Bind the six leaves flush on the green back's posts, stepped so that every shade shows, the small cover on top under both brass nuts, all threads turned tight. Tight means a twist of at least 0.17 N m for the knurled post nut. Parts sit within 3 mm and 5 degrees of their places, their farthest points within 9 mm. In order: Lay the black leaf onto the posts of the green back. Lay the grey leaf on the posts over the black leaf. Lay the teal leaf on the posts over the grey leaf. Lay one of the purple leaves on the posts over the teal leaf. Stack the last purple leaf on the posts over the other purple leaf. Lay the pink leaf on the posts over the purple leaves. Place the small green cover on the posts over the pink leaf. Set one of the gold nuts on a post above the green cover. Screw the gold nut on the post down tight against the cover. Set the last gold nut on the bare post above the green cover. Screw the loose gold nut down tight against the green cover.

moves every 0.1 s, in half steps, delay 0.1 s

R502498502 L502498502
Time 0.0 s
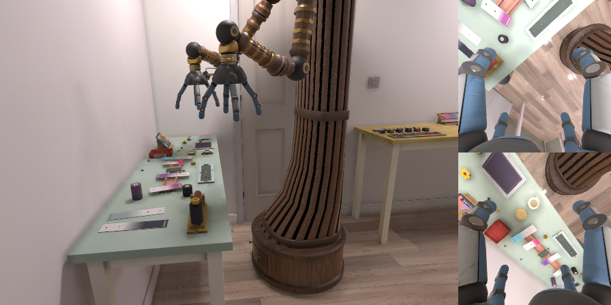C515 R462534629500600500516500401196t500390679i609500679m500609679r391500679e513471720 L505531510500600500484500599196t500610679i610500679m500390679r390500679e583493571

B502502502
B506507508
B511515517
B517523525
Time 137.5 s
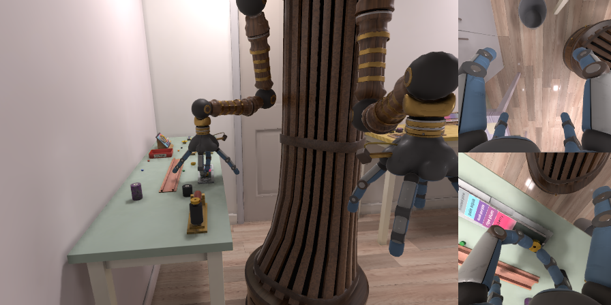C515 R475599531500600500474500403018t500482662i636500665m500519662r362500664e551527603 L591571372500600500427500568196t500610679i610500679m500390679r390500679e615532468

R500500503499596499500i492500505
R500500503500594500500i494500504r502500501
R501500501500594500500r500500499
R501500501500596500500r500501500
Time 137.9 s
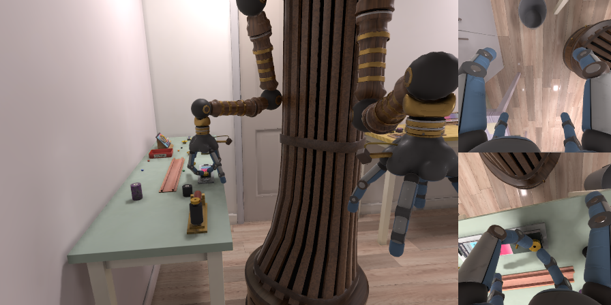C515 R475599531500600500411500455018t500481662i628500671m500519663r367500668e559528594 L591571372500600500427500568196t500610679i610500679m500390679r390500679e615532468

R501500501500594500500r504500502
R501500501500582500500
R500500503500564500500
R500500503500534500500i499500500m499496498r503500502
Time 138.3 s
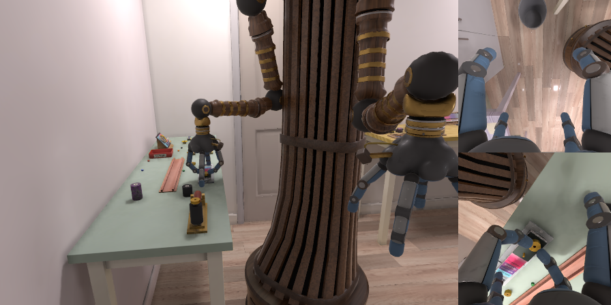C515 R475599531500600500401500516018t500481662i627500671m500519663r371500670e563528588 L591571372500600500427500568196t500610679i610500679m500390679r390500679e615532468

R500500503500510500500
hold
hold
R501498501500472500500t500501499m499498499
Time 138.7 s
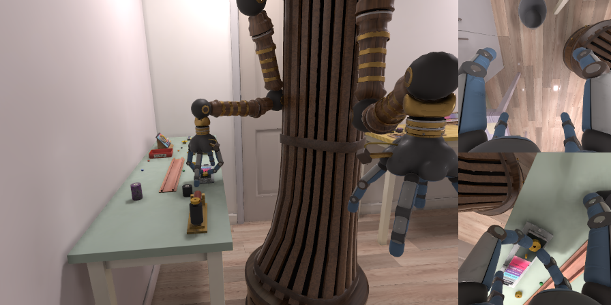C515 R475599531500600500402500521018t500481662i626500672m500519663r373500672e563528587 L591571372500600500427500568196t500610679i610500679m500390679r390500679e615532468

R501498501500444500500t500501500m501500500r499500500
R500498503499424499500t500499500m501501500
R500498503499410499500t500497500m501503500
R499500501499404501500t500497500m500503500
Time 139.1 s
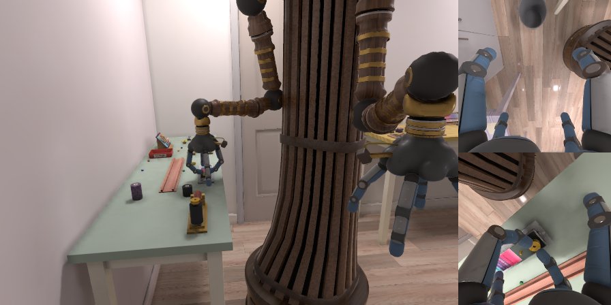C515 R475599531501600500406500466020t500480662i626500672m500520663r372500671e559528592 L591571372500600500427500568196t500610679i610500679m500390679r390500679e615532468

R500500500499404501500i506500497r496500497
R501500501500404500500i512500493r491500493
R500500503500404500500t500499500i515500490r489500492
R500500503500406500500i512500491r487500490
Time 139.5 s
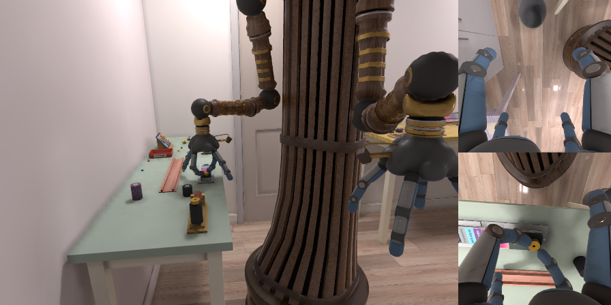C515 R475599531500600500455500411024t500478663i637500665m500522663r364500666e554527599 L591571372500600500427500568196t500610679i610500679m500390679r390500679e615532468

R501498501500406500500i508500493
R501498501500404500500r494500495e464494535
R500500503500404500500i502500498r497500497
R500500503500406500500i505500496
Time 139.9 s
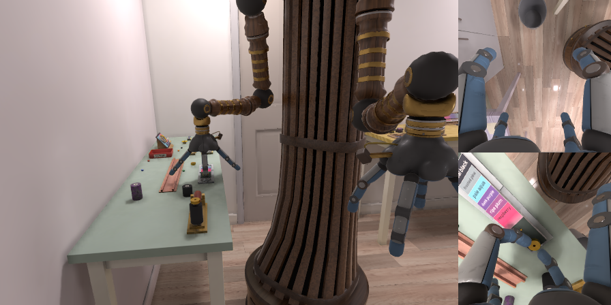C515 R475599531501600500528500404025t500478663i642500661m500522663r355500659e546526607 L591571372500600500427500568196t500610679i610500679m500390679r390500679e615532468

R501500501500408500500r499500499
R501500501499418501500i503500497
R501500501499436501500
R501500501500466500500
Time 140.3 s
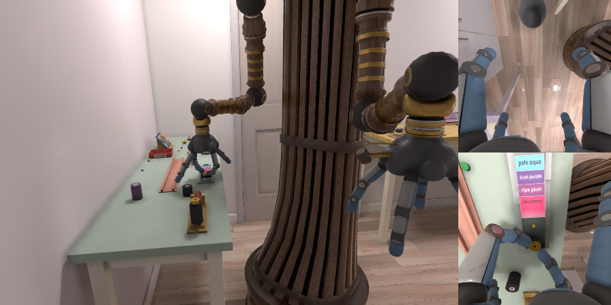C515 R475599531500600500579500438025t500478663i646500658m500522663r354500657e539524613 L591571372500600500427500568196t500610679i610500679m500390679r390500679e615532468

R501500501500490500500
hold
hold
R501500501500528500500t500502500m500497500
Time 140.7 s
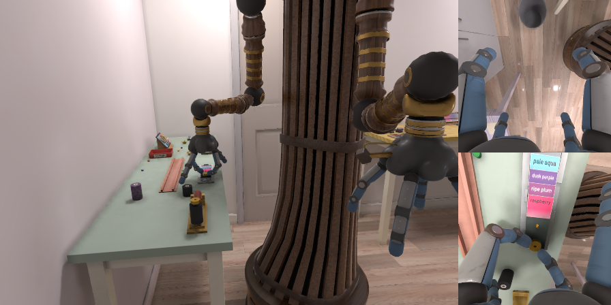C515 R475599531500600500581500442025t500478663i646500657m500522663r354500658e538524613 L591571372500600500427500568196t500610679i610500679m500390679r390500679e615532468

R501500501500558500500t500505500m500495500
R500498503500578500500
R500498500500590500500t500504500m500496500
R500500500500594500500t500500499i498500502m499497497r502500502
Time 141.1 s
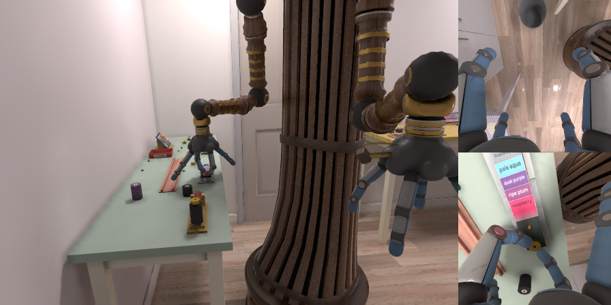C515 R475599531500600500538500407018t500481663i646500657m501519664r354500658e545526608 L591571372500600500427500568196t500610679i610500679m500390679r390500679e615532468

R501500501500594500500t500501498i493500506m499496496r507500506
R501500501500596500500t500503498i492500506m499494496
R501500501500596500500i492500506m499495498r508500506
R501500501500596500500i492500506r508500506
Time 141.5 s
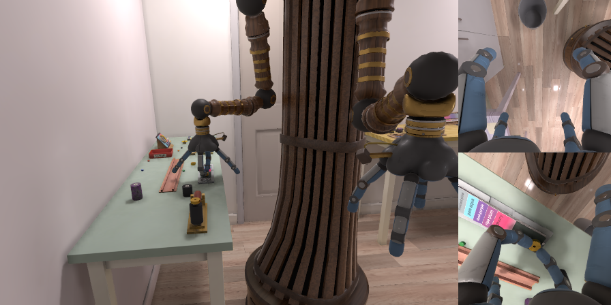C515 R475599531500600500465500406018t500481663i638500664m500518663r361500663e553527600 L591571372500600500427500568196t500610679i610500679m500390679r390500679e615532468

R501500501500596500500i493500505r508500506
R501500501500594500500i492500505r508500505
R501500501500594500500i493500504r505500503
R501500501500596500500
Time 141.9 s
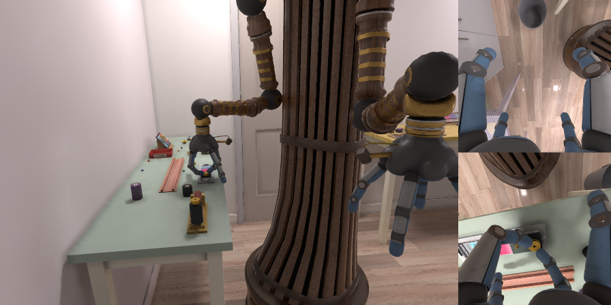C515 R475599531500600500411500455017t500481663i629500670m499518663r371500670e559528593 L591571372500600500427500568196t500610679i610500679m500390679r390500679e615532468

R501502501500594500500m501495497r503500502
R501502501499580499500
R501500501499564499500e504502490
R501500501500536500500
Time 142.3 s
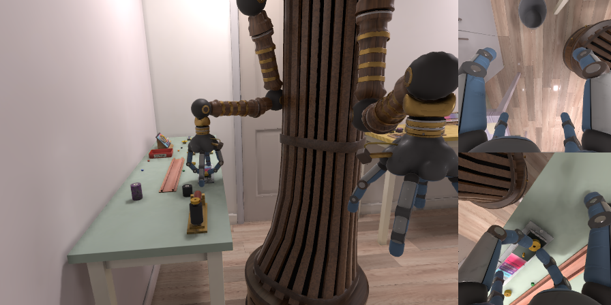C515 R475599531500600500401500511018t500481663i627500671m500518663r373500672e562528589 L591571372500600500427500568196t500610679i610500679m500390679r390500679e615532468

hold
hold
hold
R500500500500472500500t500502499m500498499
R500498500500444500500t500499500m500499500
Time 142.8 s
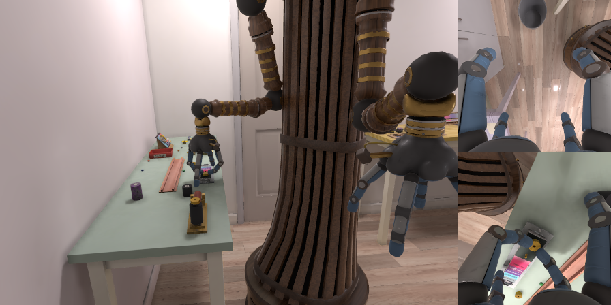C515 R475599531500600500402500518017t500481663i627500671m499518663r374500672e561528589 L591571372500600500427500568196t500610679i610500679m500390679r390500679e615532468

R500498503500424500500m501501500
R500500503500410500500t500497500m501502500
R500500503500406500500t500497500m501503500
R500500503500406500500m500504500
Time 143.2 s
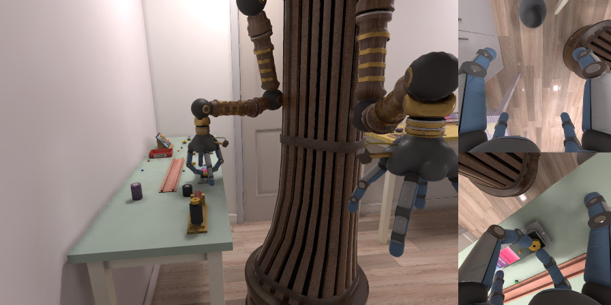C515 R475599531500600500410500457020t500479663i627500671m500519663r374500672e557528595 L591571372500600500427500568196t500610679i610500679m500390679r390500679e615532468

R501500501500404500500i509500494m500503500r491500494
R501500501500404500500i512500492r486500490
R500498503500406500500i515500490r485500489
R500498503500406500500r489500491
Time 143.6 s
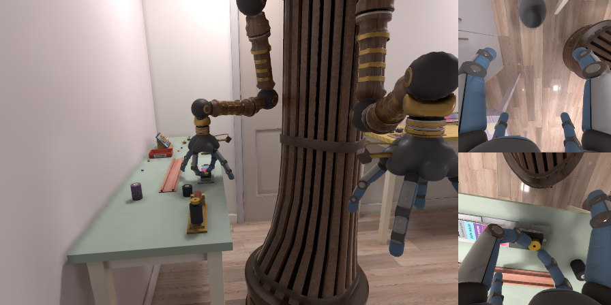C515 R475599531500600500463500407025t500478663i636500665m500522663r364500665e551527602 L591571372500600500427500568196t500610679i610500679m500390679r390500679e615532468

R501500501500404500500i506500495r493500495
R501500501500404500500i503500497r496500497e459492535
R501500501500406500500
R501500501499408499500i505500496
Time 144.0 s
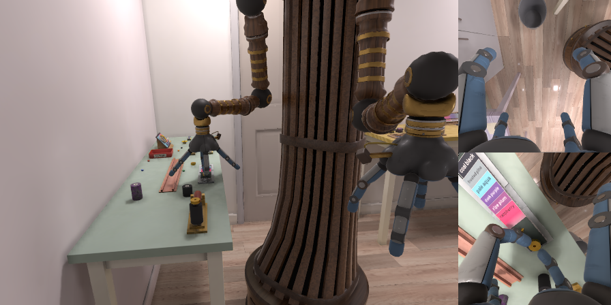C515 R475599531500600501536500407025t500478663i642500661m500522663r354500658e543525610 L591571372500600500427500568196t500610679i610500679m500390679r390500679e615532468

R500500503500420500500
R500500500499436501500i503500497
R500500500499464501500
hold
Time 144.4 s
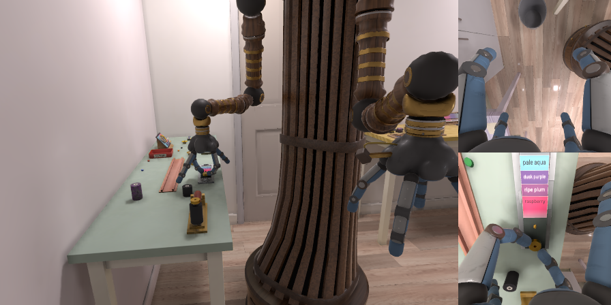C515 R475599531500600500580500440025t500478663i646500658m500522663r354500658e536524615 L591571372500600500427500568196t500610679i610500679m500390679r390500679e615532468

Rr500500499
hold
R501500501500506500500t500503500m500497500r499500499
R501500501500528500500t500505500m500495500
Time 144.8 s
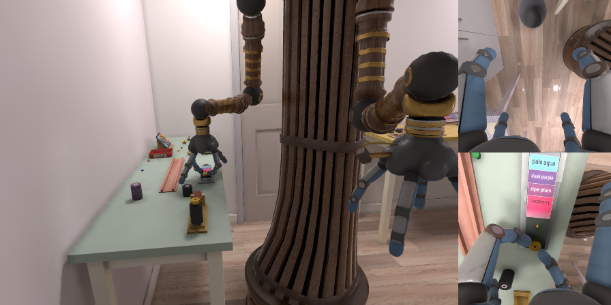C515 R475599531500600500580500441025t500478663i646500658m500522663r355500658e537524615 L591571372500600500427500568196t500610679i610500679m500390679r390500679e615532468

R501498501500552500500t500505500m500495500
R501498501500574500500t500501499m500498499r501500501
R501500501500588500500t500502497i495500504m500496496r506500505
R501500501500594500500i492500506r507500506
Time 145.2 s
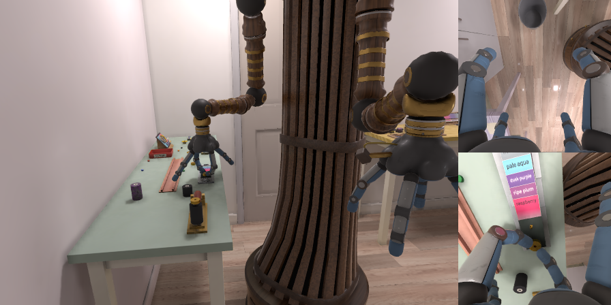C515 R475599531500600500546500411018t500481663i646500658m501519663r354500658e544525609 L591571372500600500427500568196t500610679i610500679m500390679r390500679e615532468

R501500501500596500500t500503499i492500506m499496498r508500506
R501500501500594500500t500503499i492500506r508500506
R501500501500594500500r508500506
R501500501500594500500i494500504r508500505
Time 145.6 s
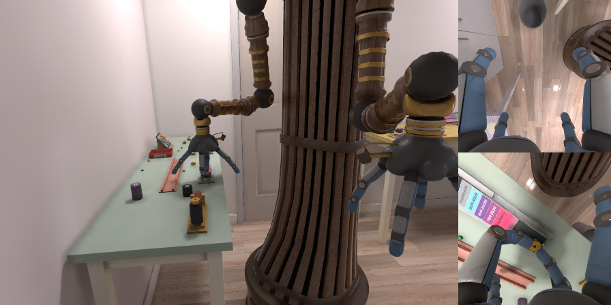C515 R475599531500600500474500403018t500481663i636500665m500518663r364500665e552527602 L591571372500600500427500568196t500610679i610500679m500390679r390500679e615532468

R500500500500594500500i494500504r508500505
R500500500499594499500t500503498i494500504
R500500503500594500500
R500500503500594500500i496500503r502500501
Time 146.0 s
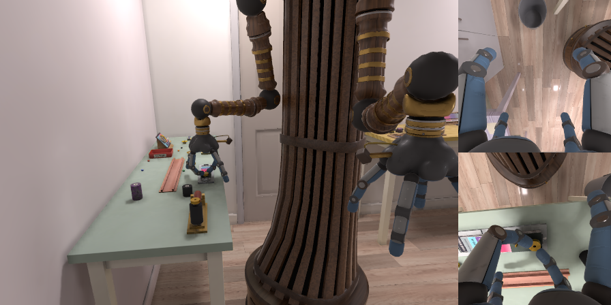C515 R475599531500600500416500446017t500481663i629500670m500518663r372500671e558528595 L591571372500600500427500568196t500610679i610500679m500390679r390500679e615532468

R501500501500592500500
R500500500500580500500
R499500501500564500500
R500500503499536501500
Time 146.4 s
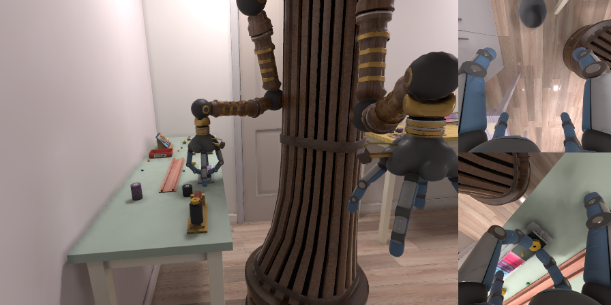C515 R475599531500600500400500503017t500482663i626500672m499518663r374500671e561528590 L591571372500600500427500568196t500610679i610500679m500390679r390500679e615532468

hold
R501500501500500500500
hold
R501500501500494500500m501497498
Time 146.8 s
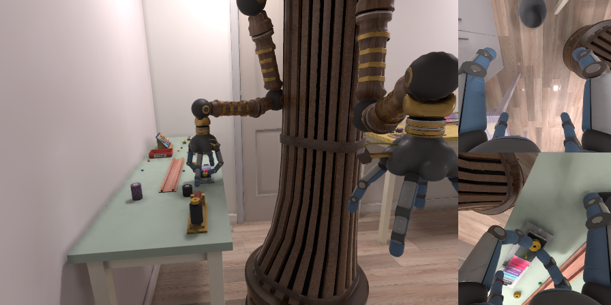C515 R475599531500600500402500519017t500482663i626500672m499518663r374500671e562528588 L591571372500600500427500568196t500610679i610500679m500390679r390500679e615532468

R501500501500472500500t500501499m500499499
R501498501500448500500t500499500m500501500
R500498503500426500500t500498500
R500500503500410500500t500497500m501502500
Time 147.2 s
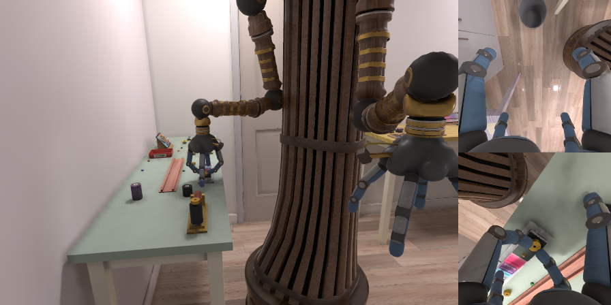C515 R475599531500600500400500490018t500481663i626500672m499519663r374500671e560528592 L591571372500600500427500568196t500610679i610500679m500390679r390500679e615532468

R501500501499404499500t500497500i501500499m501503500r499500499
R501500501500404500500i508500495r492500495
R499500501500406500500i512500492r489500493
R499498501500406500500i514500490r489500493
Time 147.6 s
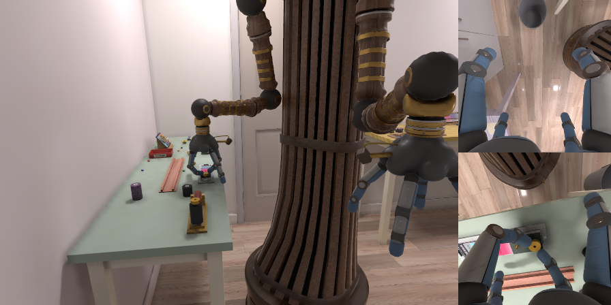C515 R475599531500600500433500426024t500478663i631500669m500522663r370500669e554527599 L591571372500600500427500568196t500610679i610500679m500390679r390500679e615532468

R501498501500404500500i511500491r490500493
R501500501500404500500i508500494r491500493e464496535
R500500503500406500500i505500496
R500500503500406500500r496500497
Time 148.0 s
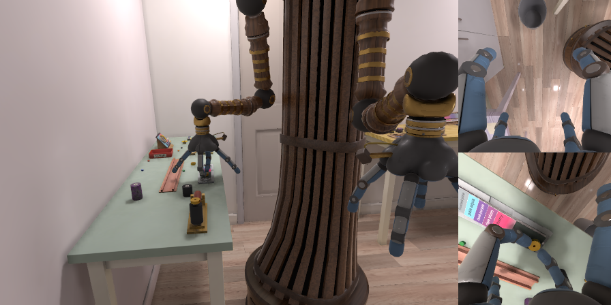C515 R475599531500600500501500400024t500478663i644500659m500522663r357500660e547526606 L591571372500600500427500568196t500610679i610500679m500390679r390500679e615532468

R501498501500406500500i501500499
R501500501500408500500r499500499
R501500501499420501500
R501500501499436501500
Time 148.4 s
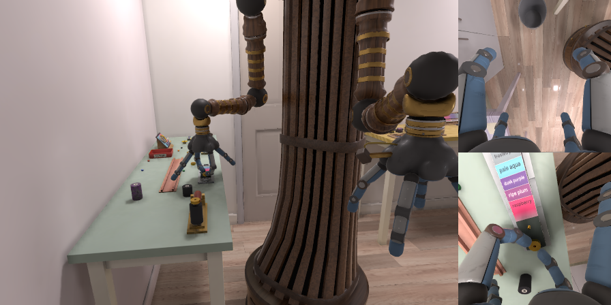C515 R475599531500600501567500425024t500478663i646500658m500522663r354500658e539524613 L591571372500600500427500568196t500610679i610500679m500390679r390500679e615532468

R500500503500464500500
hold
hold
hold
